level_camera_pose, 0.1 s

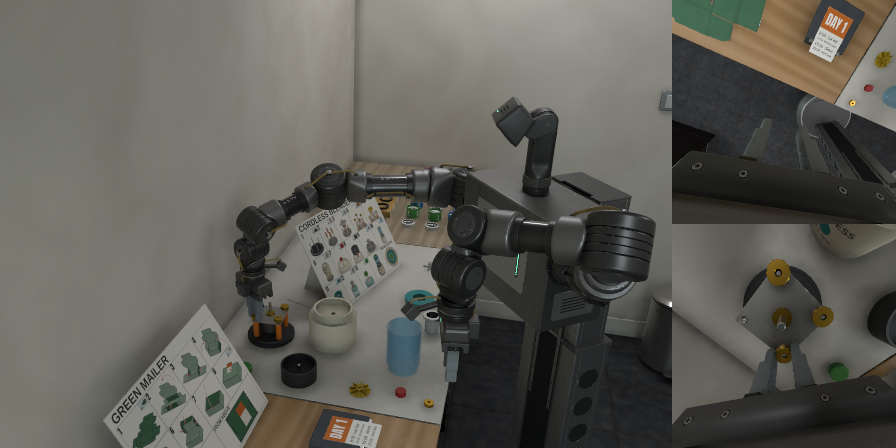R -225 1001 1579, 0 100 0, 67 0 -74, 20. L 215 766 1022, 0 100 0, 9 0 100, 35. Base. Camera 1092, 0 42 91, 100 0 0
R444750645500600500567500426020 L554692505500600500509500600035 B500500500

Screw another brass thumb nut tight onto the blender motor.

R443751645500600500569500428000
